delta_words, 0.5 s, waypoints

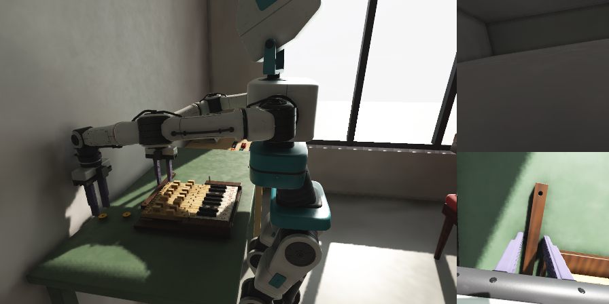R -294 507 1011, 0 100 0, 99 0 -17, 40. L -452 478 751, 0 100 0, 18 0 98, 44. Base. Camera 525, 0 34 94, 100 1 0

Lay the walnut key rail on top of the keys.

R right 0 tipaway 0 close 29 B500500500
